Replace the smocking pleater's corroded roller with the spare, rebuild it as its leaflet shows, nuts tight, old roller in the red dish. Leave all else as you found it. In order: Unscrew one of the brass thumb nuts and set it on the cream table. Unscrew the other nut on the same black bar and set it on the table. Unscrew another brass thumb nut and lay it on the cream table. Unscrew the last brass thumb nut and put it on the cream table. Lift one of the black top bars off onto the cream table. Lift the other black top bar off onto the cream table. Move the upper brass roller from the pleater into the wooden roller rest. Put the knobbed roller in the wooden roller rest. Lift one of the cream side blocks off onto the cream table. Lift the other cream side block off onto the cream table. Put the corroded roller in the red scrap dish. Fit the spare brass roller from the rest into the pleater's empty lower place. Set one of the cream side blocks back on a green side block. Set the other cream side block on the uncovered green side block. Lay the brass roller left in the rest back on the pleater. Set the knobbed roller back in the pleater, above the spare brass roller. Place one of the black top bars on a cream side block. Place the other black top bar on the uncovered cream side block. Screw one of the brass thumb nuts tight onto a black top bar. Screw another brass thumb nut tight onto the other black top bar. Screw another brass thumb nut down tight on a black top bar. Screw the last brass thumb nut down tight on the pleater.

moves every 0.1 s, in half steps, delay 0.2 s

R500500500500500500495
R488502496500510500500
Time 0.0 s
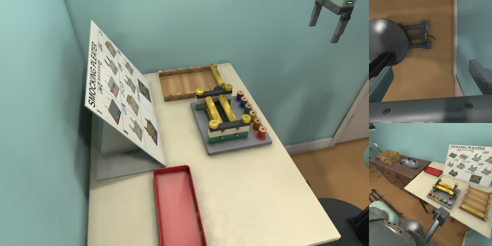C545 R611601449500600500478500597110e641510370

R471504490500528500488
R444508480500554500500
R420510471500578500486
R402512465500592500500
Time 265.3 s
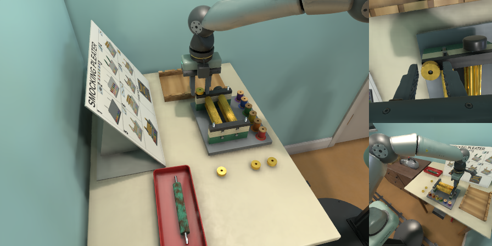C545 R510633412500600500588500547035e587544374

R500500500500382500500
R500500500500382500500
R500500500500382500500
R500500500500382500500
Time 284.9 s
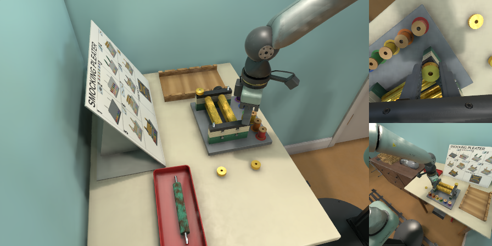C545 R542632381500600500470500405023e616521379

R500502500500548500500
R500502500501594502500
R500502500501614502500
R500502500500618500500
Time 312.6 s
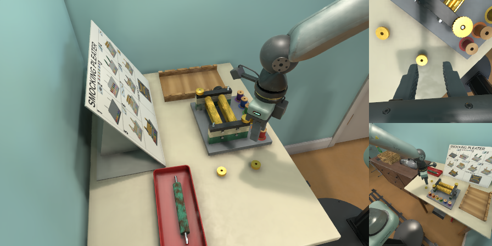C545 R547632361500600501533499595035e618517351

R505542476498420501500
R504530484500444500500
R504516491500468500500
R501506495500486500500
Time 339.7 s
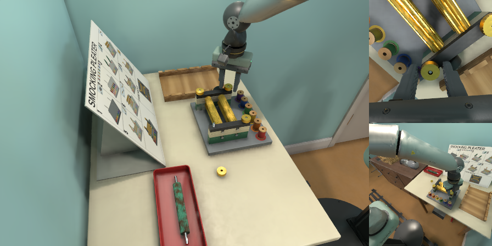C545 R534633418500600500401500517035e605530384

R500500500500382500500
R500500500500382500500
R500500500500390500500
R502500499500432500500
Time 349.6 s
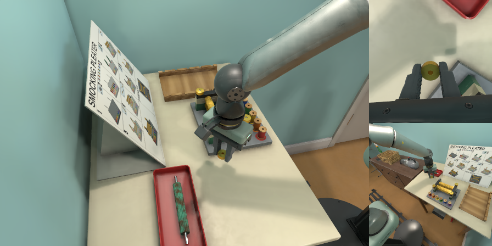C545 R523634355500600500408500540024e599529355

R495458531500400500500
R493462532500400500500
R494466536500400500500
R492472542500400500500
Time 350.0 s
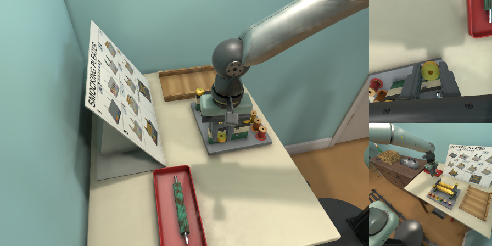C545 R521625362500600500406500466024e602527363

R492476545500400500500
R491482543498408501500
R493488539498420501500
R495492531500442500500
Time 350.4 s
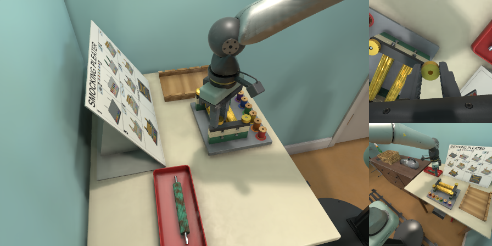C545 R520621370500600500446500416024e603527372

R497496518500464500500
R497498511500478500500
R498498508500486500500
hold
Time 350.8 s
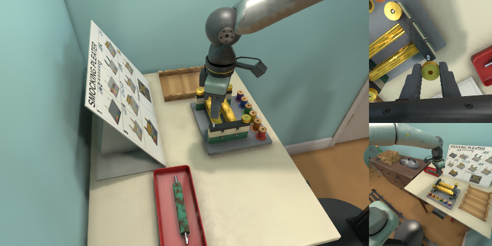C545 R519619375500600500475500403024e603529376

hold
hold
R500516500
R500530500
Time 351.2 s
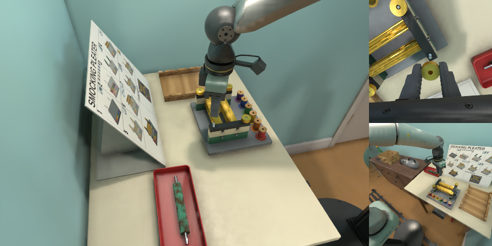C545 R519619376500600500478500402024e603529377

R500536500
R500534500
R500528500
R500520500
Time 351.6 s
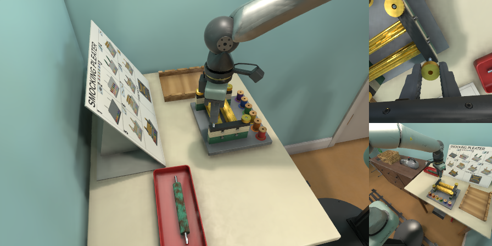C545 R519627375500600499478500402024e601531377

R500514500
R500514500
R500516500
R500514500
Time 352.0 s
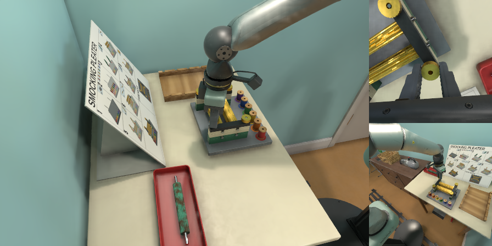C545 R519631375500600500478500402024e600532378

R500508500
hold
hold
R502502499500550500500
R502502499500600500500
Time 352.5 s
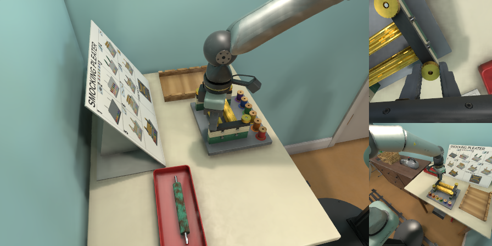C545 R519632376500600500478500402024e599532378

R502502499500616500500
R502502499500618500500
R502502499500618500500
R502502499500618500500
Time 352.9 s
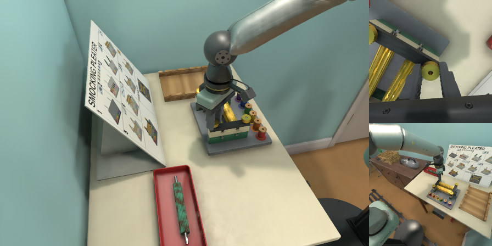C545 R519632376500600500414500449024e599531372

R502502499500620500500
R502502499500618500500e493500460
R502502499499618498500
R502502499499620498500
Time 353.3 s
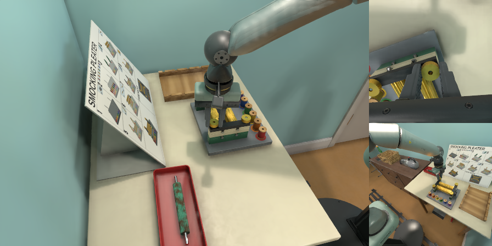C545 R519632376499600500403500525024e598530364

R502502499500620500500
R502502499499618498500
R502502499499618498500
R502502499499618498500
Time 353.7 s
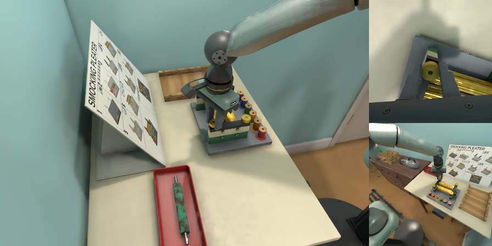C545 R519632376500600500470500595024e597531357

R502502499500618500500
R502502499500618500500
R502502499499616498500
R502502499499618498500
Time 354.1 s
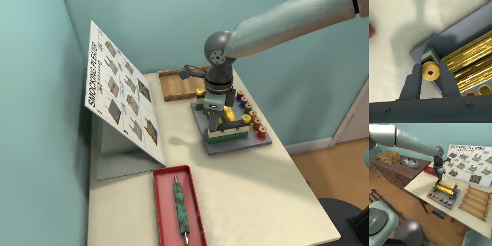C545 R519632376499600500546500589024e595532350

R502502499500618500500
R502502499500618500500e490516459
R502502499500618500500
R502502499500618500500
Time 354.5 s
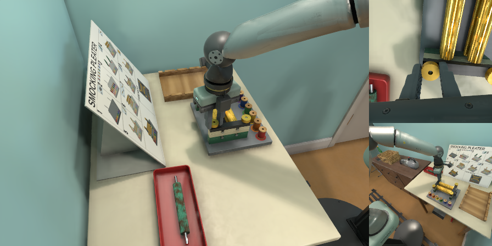C545 R519632376500600500598500519024e594535342

R502502499500618500500
R502502499500618500500
R502502499500618500500
R502502499500608500500
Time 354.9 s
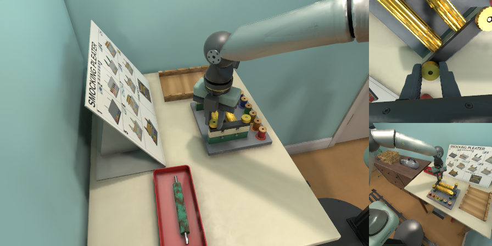C545 R519632376500600500576500435024e592539335

R502502499500568500500
R502502499500524500500
hold
hold
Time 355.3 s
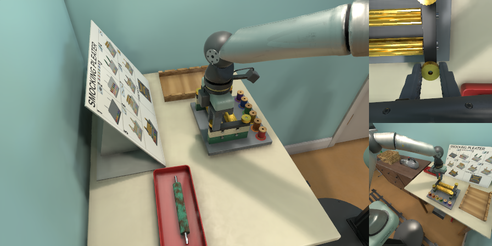C545 R519632376500600500522500403024e591541330

R502502499500450500511
R502500499500400500500
R500500500500382500500
R500498500500380500500e507484531
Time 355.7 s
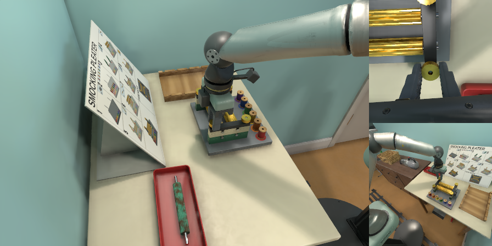C545 R519632375500600500546500411035e592539333

R500500500500380500500
R500500500500382500500
R500500500500384500500
R500498500500382500500
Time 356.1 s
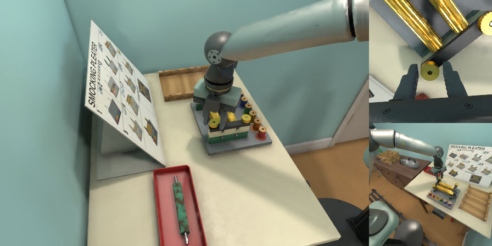C545 R519632375500600500598500481035e593536341

R500500500500382500500
R498500501500382500500
R500500500500382500500
R500500500500382500500
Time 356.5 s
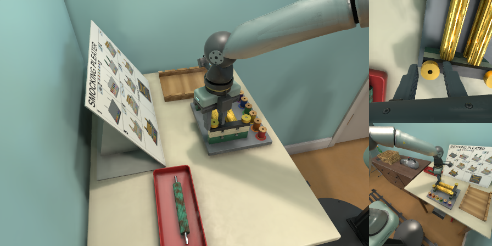C545 R519632375500600500568500573035e595533348

R500500500500382500500
R500500500500382500500
R500500500500384500500
R500500500500384500500
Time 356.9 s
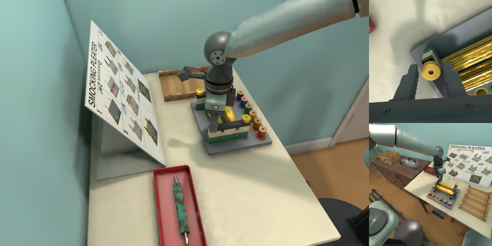C545 R519632375500600500496500600035e597531356

R500500500500382500500
R500500500500382500500
R500500500500382500500e503500524
R500500500500382500500
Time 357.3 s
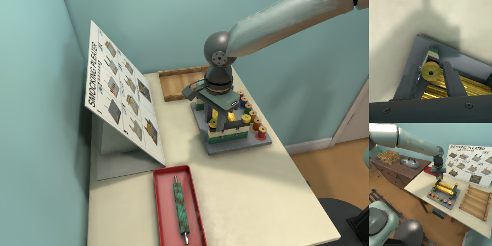C545 R519632375500600500420500559035e598531363

R500500500500382500500
R501500502500382500500
R500500500500382500500
R500500500500400500465
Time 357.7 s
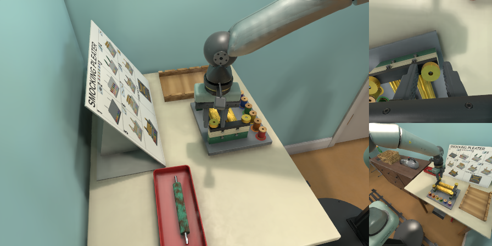C545 R519632375500600500407500463035e598531369

R500500500500482500500
R500500500500570500500
R502500499500612500500
R502500499500618500500
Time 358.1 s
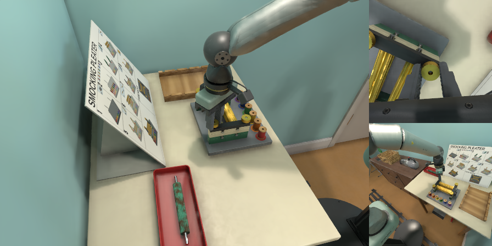C545 R519632376500600500420500440025e599531371

R502500499500618500500
R502500499500620500500
R502500499500618500500
R502500499500618500500
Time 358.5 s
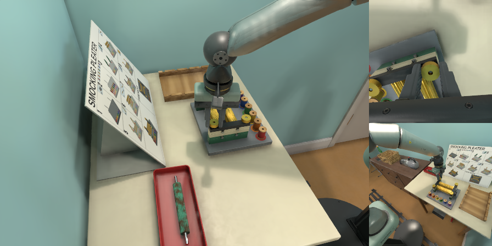C545 R519632376500600500407500536025e598531364

R502500499500618500500
R502500499500618500500
R502500499500618500500
R502502499500618500500e493506460
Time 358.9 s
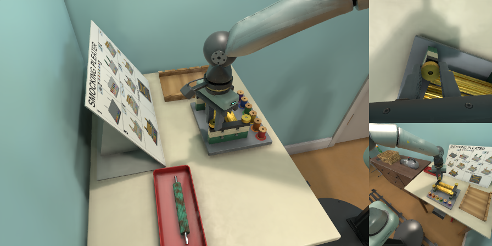C545 R519632376500600500459500591025e597531357

R502500499500618500500
R502500499500618500500
R502500499500618500500
R502500499500618500500
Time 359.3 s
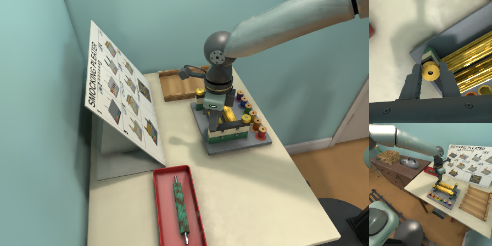C545 R519632376500600500546500589025e595532350

R502502499500618500500
R502502499499618498500
R501502497499618498500
R501502497500618500500
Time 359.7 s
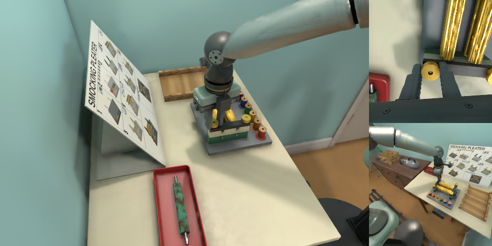C545 R519632376500600500598500519025e594535343

R501502497500618500500
R502502499499618498500e488524461
R502502499499618498500
R501500497500610500500
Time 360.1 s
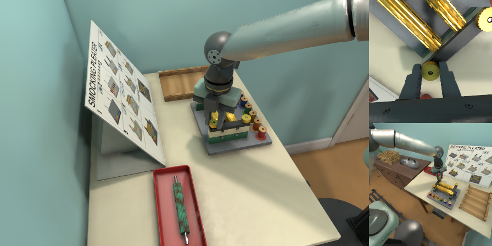C545 R519632376500600500568500427025e592539335

R501500497500568500500
hold
hold
R502500499499500498500
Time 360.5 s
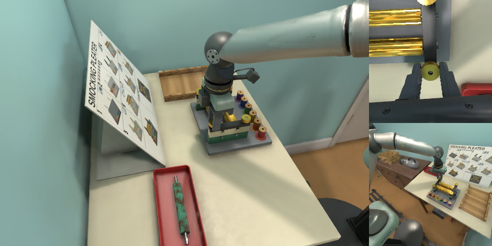C545 R519632376499600500522500403025e591542330

hold
hold
R501500497500448500510
R501500497500398500500
R500500500500382500500
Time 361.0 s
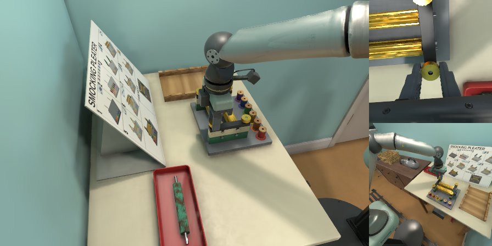C545 R519632375499600500536500407034e591541331

R499500503500382500500
R498500501500382500500
R500500500500382500500
R500500500502382499500
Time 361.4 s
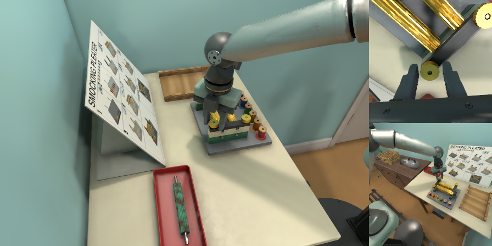C545 R519632375500600500598500481035e593536339

R500500500500382500500
R500500500500384500500e505490527
R501498502500384500500
R502500499500382500500
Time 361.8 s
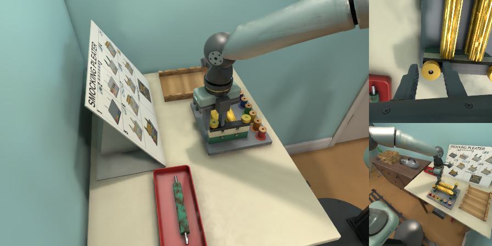C545 R519632375500600500583500556035e595533346

R501500502500382500500
R500500500500382500500
R499500498500382500500
R500500500500382500500
